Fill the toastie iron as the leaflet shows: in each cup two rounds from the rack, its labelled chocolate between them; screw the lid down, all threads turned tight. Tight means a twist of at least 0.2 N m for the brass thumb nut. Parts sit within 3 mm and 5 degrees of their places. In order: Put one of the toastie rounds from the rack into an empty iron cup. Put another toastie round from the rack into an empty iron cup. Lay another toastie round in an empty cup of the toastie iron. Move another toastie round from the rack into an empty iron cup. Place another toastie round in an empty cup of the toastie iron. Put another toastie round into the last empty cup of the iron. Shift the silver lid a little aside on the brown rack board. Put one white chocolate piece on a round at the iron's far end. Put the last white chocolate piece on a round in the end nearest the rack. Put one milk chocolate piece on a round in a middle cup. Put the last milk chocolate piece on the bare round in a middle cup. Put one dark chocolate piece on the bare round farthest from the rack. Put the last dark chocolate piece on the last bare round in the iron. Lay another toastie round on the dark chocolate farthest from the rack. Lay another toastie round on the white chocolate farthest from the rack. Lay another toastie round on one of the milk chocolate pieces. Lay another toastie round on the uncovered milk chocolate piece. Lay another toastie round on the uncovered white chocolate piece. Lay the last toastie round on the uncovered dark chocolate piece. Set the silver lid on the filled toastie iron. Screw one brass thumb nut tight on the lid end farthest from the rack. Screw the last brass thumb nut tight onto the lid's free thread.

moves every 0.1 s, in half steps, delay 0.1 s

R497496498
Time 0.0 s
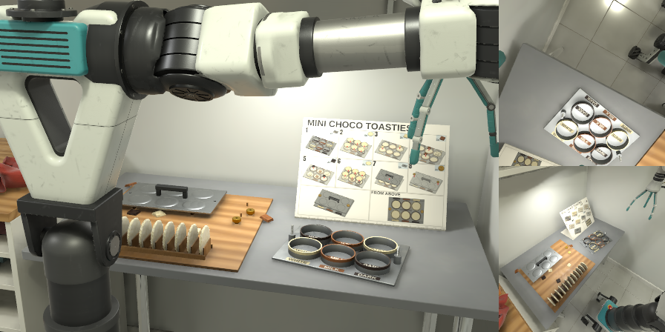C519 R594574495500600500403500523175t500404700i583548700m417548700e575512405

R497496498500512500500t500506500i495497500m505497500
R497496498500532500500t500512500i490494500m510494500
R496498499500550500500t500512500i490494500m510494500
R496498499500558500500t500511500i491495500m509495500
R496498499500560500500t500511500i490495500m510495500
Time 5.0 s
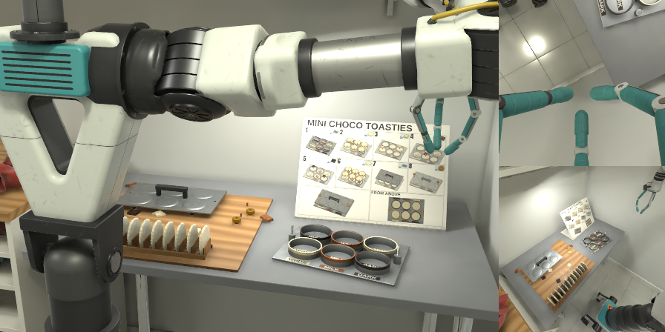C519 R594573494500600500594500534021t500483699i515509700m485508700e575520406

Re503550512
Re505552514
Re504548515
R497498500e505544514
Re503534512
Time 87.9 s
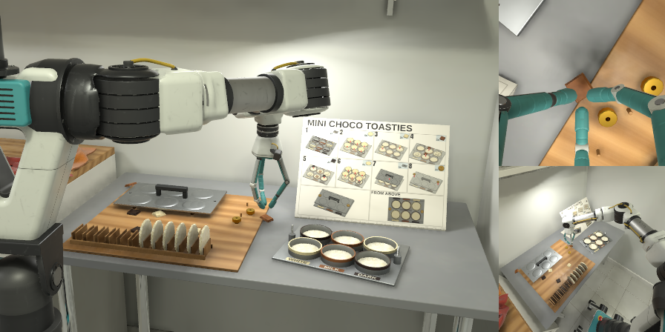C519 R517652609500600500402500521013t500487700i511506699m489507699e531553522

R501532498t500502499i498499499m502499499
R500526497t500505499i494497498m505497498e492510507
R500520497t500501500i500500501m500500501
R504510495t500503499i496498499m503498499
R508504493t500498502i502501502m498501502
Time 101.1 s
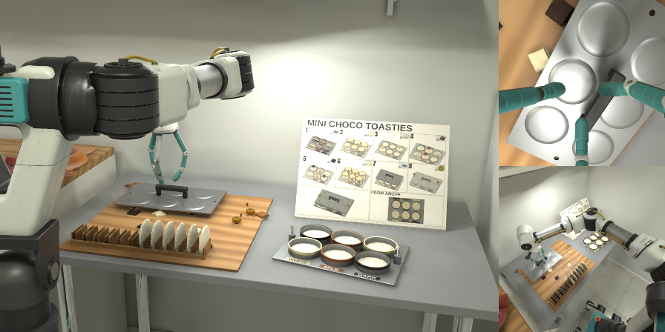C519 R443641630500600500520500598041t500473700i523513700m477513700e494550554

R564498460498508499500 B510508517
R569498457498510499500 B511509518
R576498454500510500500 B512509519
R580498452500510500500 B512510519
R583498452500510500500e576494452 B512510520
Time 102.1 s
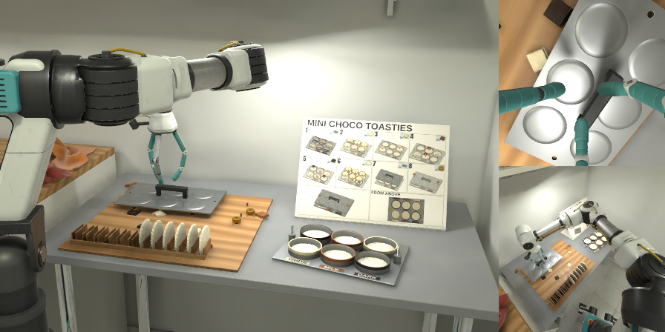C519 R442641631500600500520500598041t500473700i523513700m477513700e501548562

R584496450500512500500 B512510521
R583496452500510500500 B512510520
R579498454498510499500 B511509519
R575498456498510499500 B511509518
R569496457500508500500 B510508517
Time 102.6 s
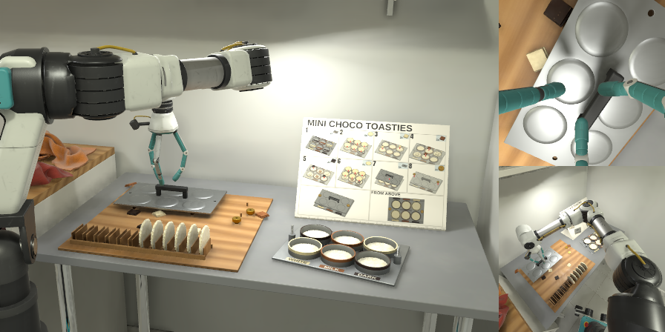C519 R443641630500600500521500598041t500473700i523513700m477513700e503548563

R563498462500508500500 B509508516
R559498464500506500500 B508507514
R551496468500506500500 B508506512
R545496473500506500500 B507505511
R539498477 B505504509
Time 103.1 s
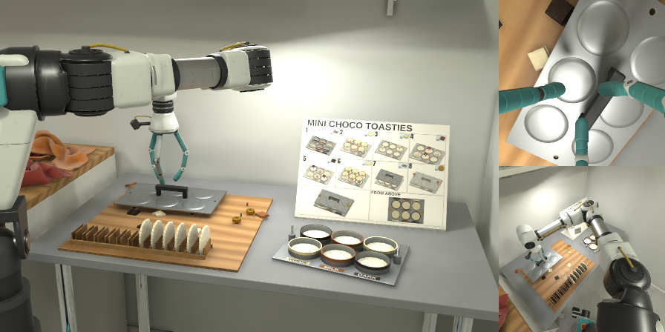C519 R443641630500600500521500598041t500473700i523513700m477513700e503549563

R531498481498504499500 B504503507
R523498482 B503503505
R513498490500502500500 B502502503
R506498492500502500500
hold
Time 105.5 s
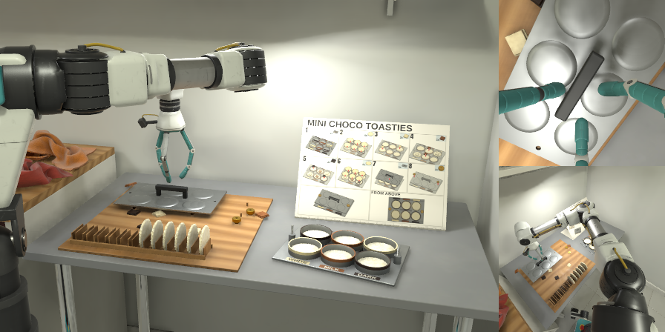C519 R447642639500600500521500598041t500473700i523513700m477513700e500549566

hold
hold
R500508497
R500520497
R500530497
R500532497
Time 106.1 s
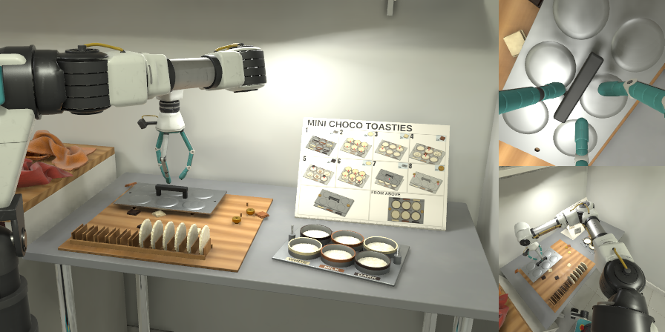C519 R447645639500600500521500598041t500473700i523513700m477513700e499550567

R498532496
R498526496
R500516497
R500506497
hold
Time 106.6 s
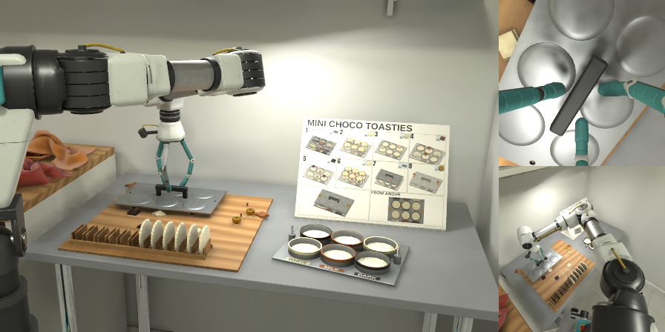C519 R447651639500600500521500598041t500473700i523513700m477513700e499552567

Rt500504500i497499500m503499500
Rt500510500i492496500m508496500
Rt500513500i489494500m511494500
Rt500512500i489494500m511494500
Rt500505498i496497498m504497498
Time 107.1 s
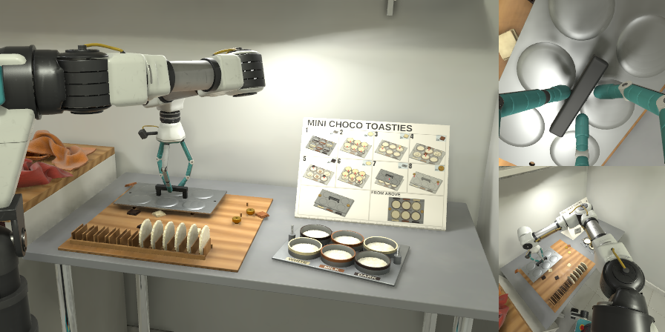C519 R447651639500600500521500598023t500481701i515509700m485509700e499552567

Rt500519491i481487490m519487490
Rt500533483i465477478m535477478
Rt500540480i461473475m539474475
Rt500540481i471473480m530474480
Rt500541481i470471480m530471480
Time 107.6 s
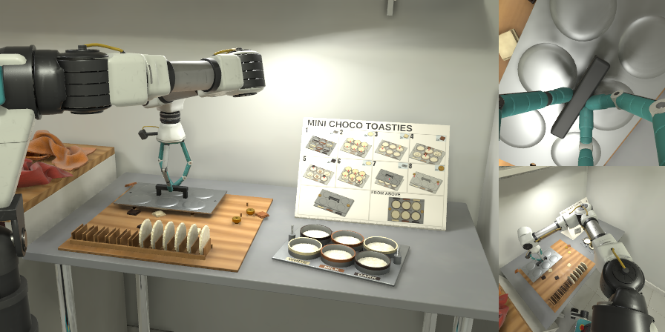C519 R447651639500600500521500598009t500484698i504508696m496508696e499552567

Rt500540482
Ri471470480m529470480
hold
Ri472469479m528470479
hold
Ri473469480m527469480
hold
R498492496t500541481i474469480m526469480
Ri475468481
Rm525468481
hold
Ri477468481m524468481
hold
R498488499i478467482m522468482
R500480497
R498472499t500542480i479467482m521467482
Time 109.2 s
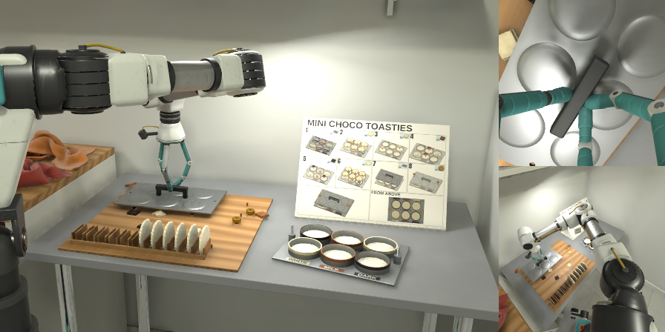C519 R447651639500600500521500598009t500482698i504507696m496507696e499552567

R498468496
R498472496i481467483m520467483
R498476496
hold
Ri482468483m518468483
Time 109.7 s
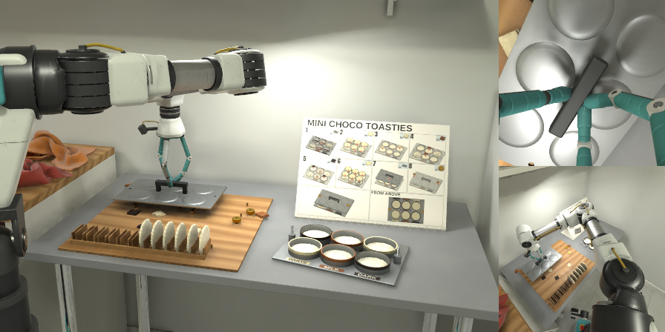C519 R447647639500600500521500598008t500481698i504505696m496506696e500551566

hold
hold
hold
hold
R498494499
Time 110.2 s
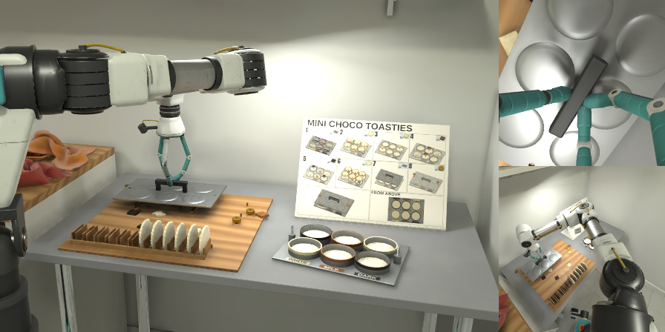C519 R447647639500600500521500598008t500481698i504505696m496505696e500551566

hold
hold
R498492496
hold
hold
R503478500
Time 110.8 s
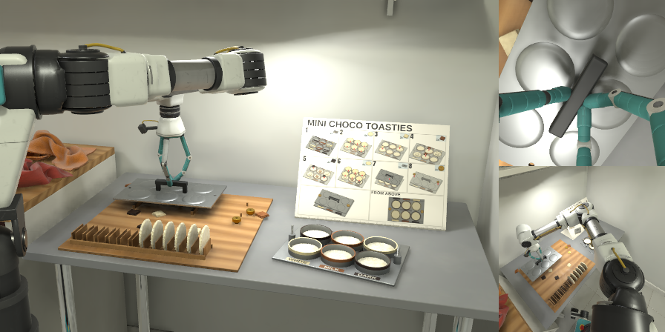C519 R447647639500600500521500598008t500481698i504505696m496505696e500551567

R508468506
R528466523502500501500t500544479i482468484m518468484e502488497
R549476539e499490502
R563492549e494496508
R561504548e491504508
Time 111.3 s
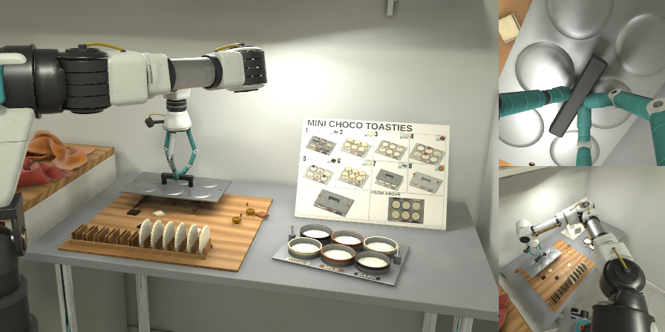C519 R454643645499600500521500598008t500481698i504505696m496505696e500549567

R544512535502500501500e491508508
R526516519e492510507
R511512506e493506510
hold
R498494499
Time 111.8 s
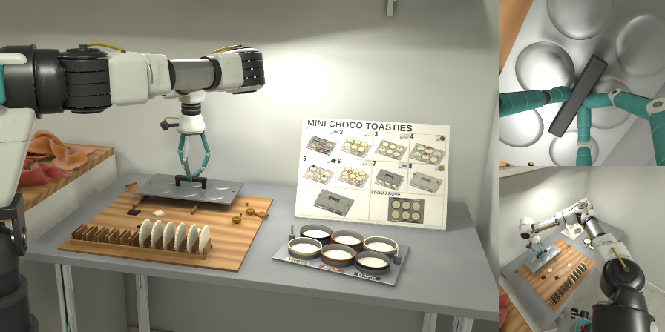C519 R460648650499600501521500598008t500481698i504505696m496505696e499551568

hold
Rt500543481i464476475m535477475
R498494496
R498502496
R498512496500502503500t500541482m535475476
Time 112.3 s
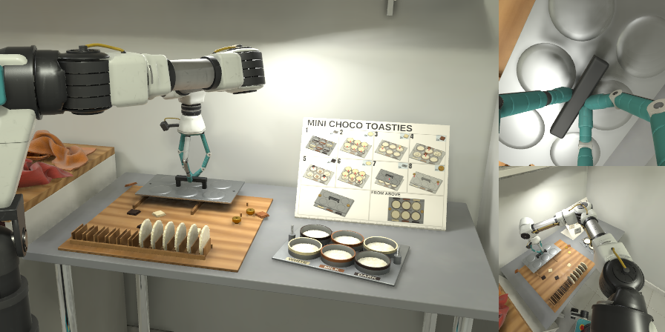C519 R460648650499600501521499598009t500483698i503507696m497507696e499551568

R498514496
R500514497t500531487i473480483m527480483
R500506497t500511497i490493496m510493496
Rt500499500i501500500m499500500
Rt500499500i501501500m499501500
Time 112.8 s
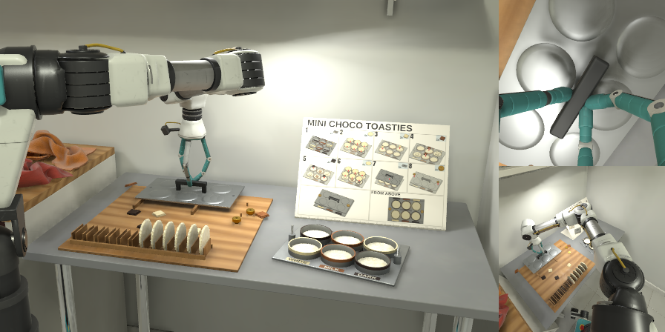C519 R460651650497600501522499598011t500481699i504508697m496508696e498552568

Rt500499500i501500500m499500500
Rt500499500i501500500m499500500
Rt500495500i507503501m493503501
R498498496t500490500i516505502m484505502
Rt500492500i516504502m484504502
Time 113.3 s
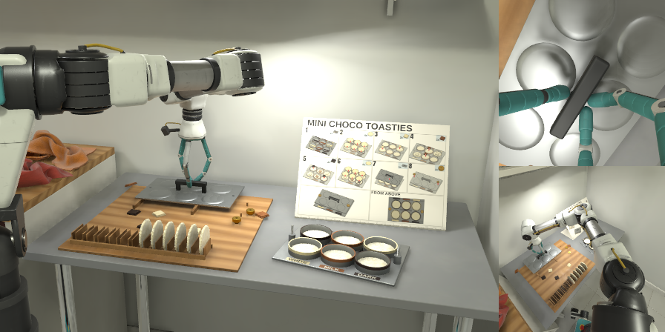C519 R460651650497600501522500598021t500477699i510510697m490510697e498552568

Rt500498501i510502502m490502502
Rt500503501
hold
hold
hold
R500482497
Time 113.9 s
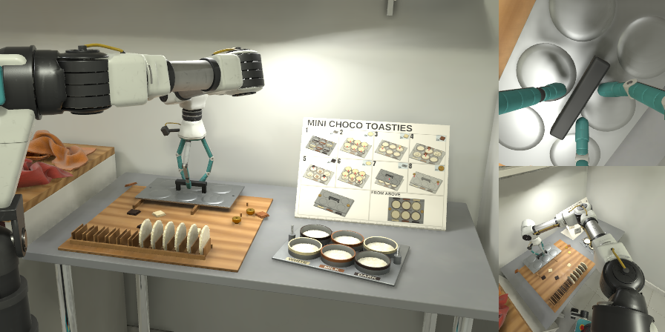C519 R460651650497600501522500598040t500474700i523514700m477513700e498552568

R500466497
R499446494
R500436490
R501428481
R503428472500498500500
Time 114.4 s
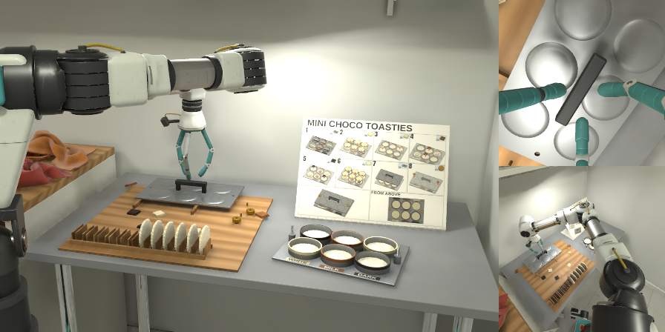C519 R461641649497600501522499598039t500474700i523514700m477513700e501549565

R503438472
R501452478
R500472487
hold
hold
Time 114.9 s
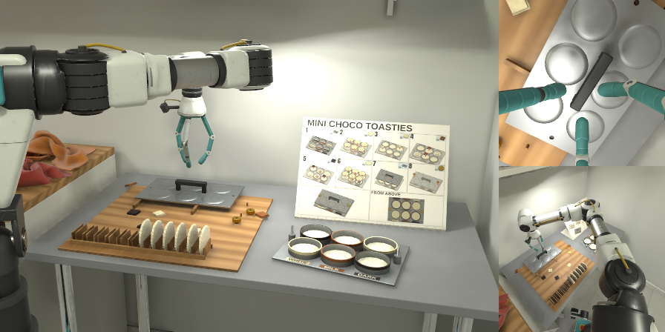C519 R461633645497600501521499598039t500474700i523514700m477513700e504547562

hold
Rt500499500m499500500
Rt500489503i509505503m491505503
Rt500467505i528516505m472516505
Rt500449502i547527502m453527502
Rt500449498i549528497m451528497
Rt500464495i533519495m467519495
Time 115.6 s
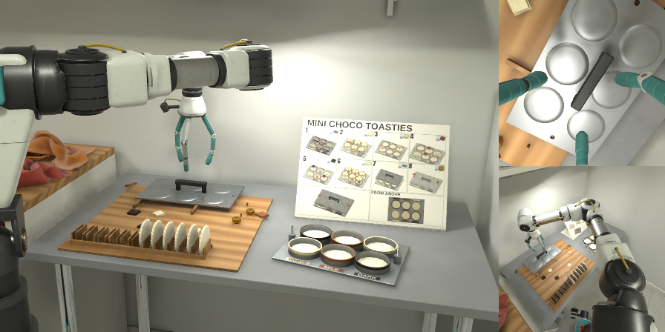C519 R461632645497600501521499598105t500440705i551530705m449529705e504547562

Ri515508496
hold
hold
R494496491501486498500t500502500i498499500m502499500
R490496483501468498500t500508500i493496500m507496500e504494495
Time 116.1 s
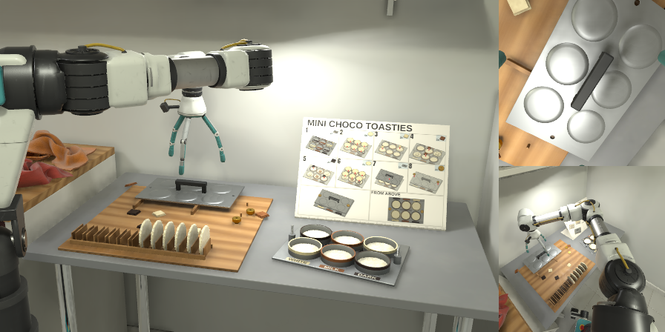C519 R461633645497600501521499598175t500404700i583548700m417548700e504547562

R483496472501446498500t500511500i490494500m510494500
R478496466501430498500t500511499i491495499m509495499
R474498461501420498500t500511499i491495499m508495499
R474498458501414498500t500511500i490494500m509495500
R474498458501412498500t500513500i489494500m510494500
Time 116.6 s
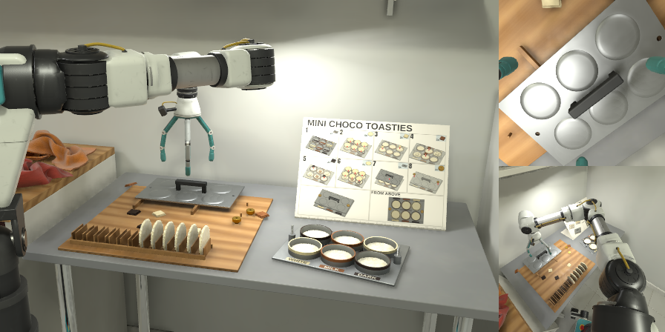C519 R458632640498600501481498598149t500419699i570541699m429541700e505547560

R474500458501412498500t500513500i489494500m510494500
R474502458501412498500t500512500i489494500m510494500
R474502458501412498500t500513500i489494500m510494500
R474502458501412498500t500513500i489494500m510494500e507494490
R474504458501412498500t500512500i489494500m510494500e506494492
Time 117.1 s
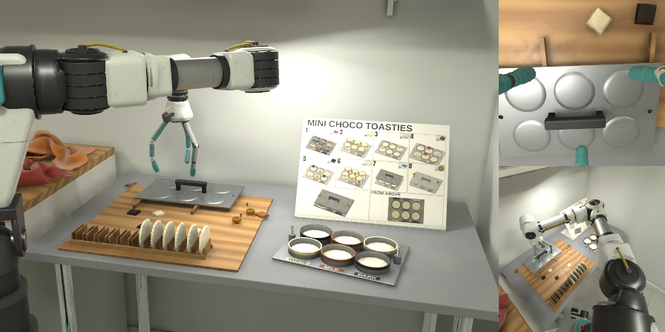C519 R452633630499600501420498560105t500442699i551530699m447530700e508547556

R473504460500412500500t500512500i489494500m510494500
R473506460498414499500t500512492i489494497m510494500
R474506458498414499500t500512483i490494487m510494494
R474506458500412497500t500512471i490494476m511494484
R474508458501412498500t500507482i491494473m510494474
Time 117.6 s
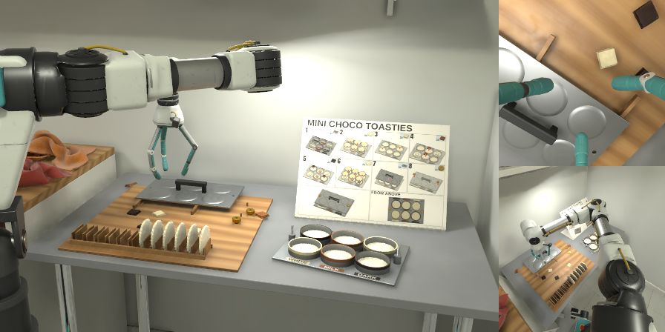C519 R446635622499600500400499499064t500464686i532519691m464520696e508547555

R474510458500412500500t500504487i498498487m508496475
R474514461500416500500t500502495i498499492m502499487
R477524463500424500500t500502499i498499499m501500502
R483546475500448500500t500508496i489494493m509495500
R491568486500474500500t500500499i500500498m502499496
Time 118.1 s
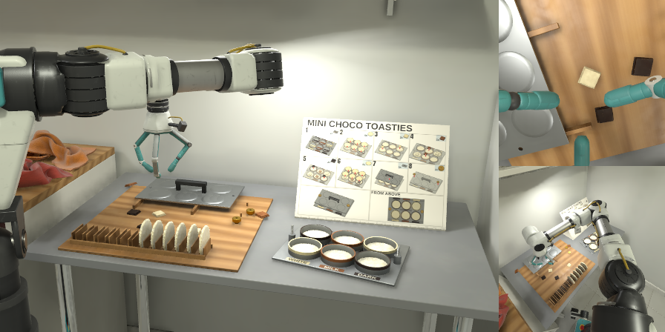C519 R441638615499600500417500444047t500471668i525515669m473516671e509549554

R495584494t500498499i503502499e490514513
R498586496i506503502
R500574497m498501500
R500560497
R498536499
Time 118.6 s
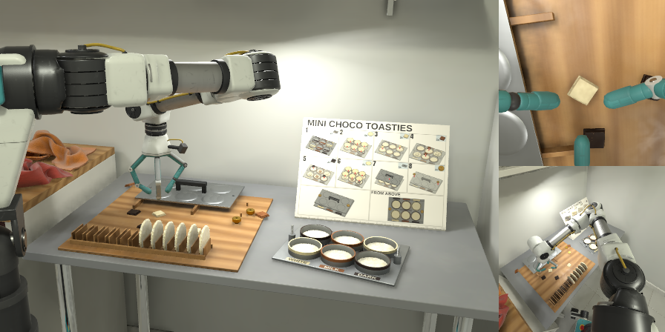C519 R440655613499600500424499435045t500471667i526515667m475514667e507552557

hold
hold
hold
R498508496
R496520495
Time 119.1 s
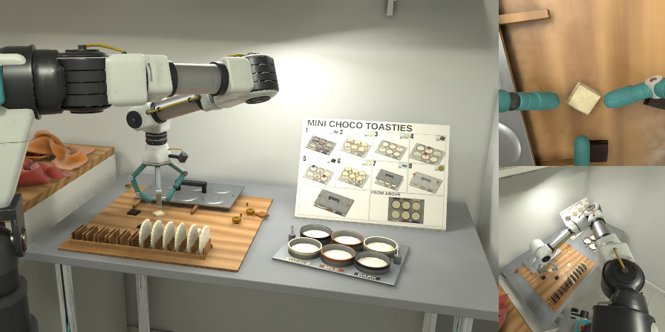C519 R440660613499600500424499435045t500471667i526514668m475515668e506553558

R495532494501502498500
R496536495
R495534496
R498528496
R497516498500500500500
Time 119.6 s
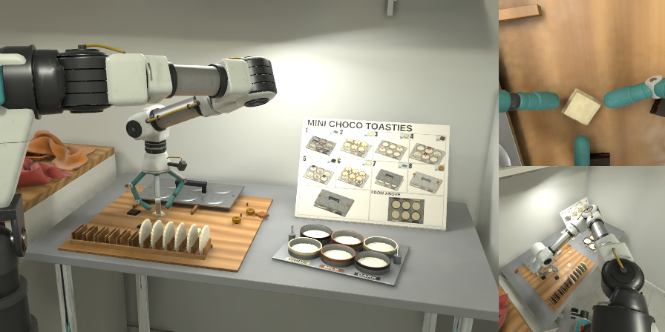C519 R440666613500600500423500436045t500471667i526514668m475515668e505556559

hold
hold
Rt500502501i497499500m503498500
Rt500504501i495498500m504497500
Rm504497500
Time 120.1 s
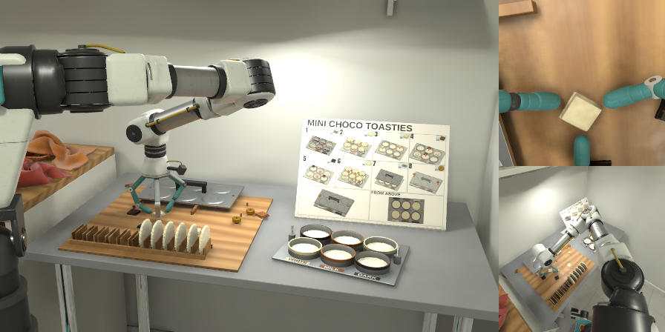C519 R440668613500600500423500436040t500473667i523514668m477513668e504556560

Rt500505500i496497500m505498500
Rt500505500i496497500m504498500
Rt500501500i500499500m501500500
Rt500501499i496499498m503498498
Rt500503498i494498497m506497497
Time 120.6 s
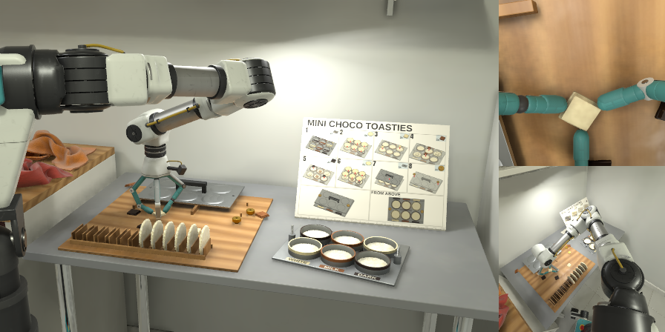C519 R440668613500600500423500436033t500478667i521511668m480511668e504556560

Rm506497497
hold
hold
Rt500501499
hold
hold
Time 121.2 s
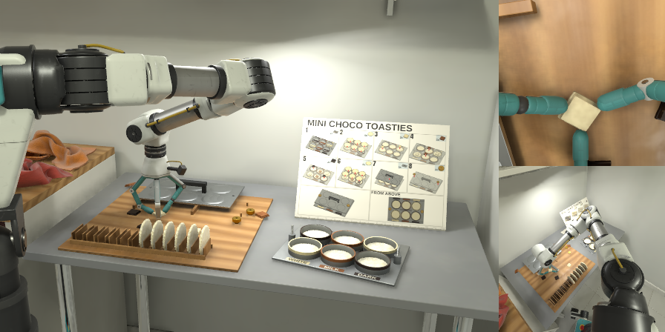C519 R440669612500600500423500436032t500479666i521511667m480510667e504556560

R501500498i494498497
hold
Rm507498497
hold
hold
R498492499
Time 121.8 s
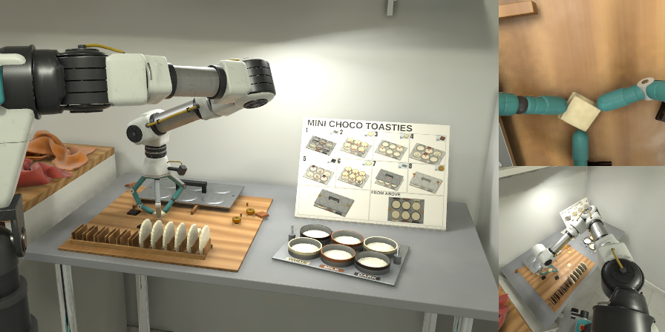C519 R440669613500600500423500436032t500478666i521511667m480510667e504556560

R498484499
R498468499
R501454496
R517434490500504500500
R539422484500510500500
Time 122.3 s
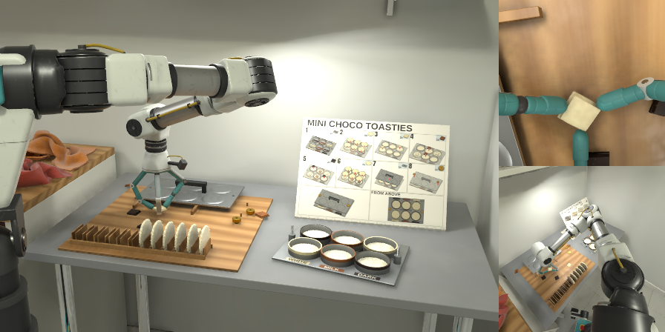C519 R441662612500600500423500436032t500478666i521510667m480510667e506554557

R572432474500516500500
R599454464500522500500
R617478457498526499500
R625490456498528499500
R626496454500526500500m507499498
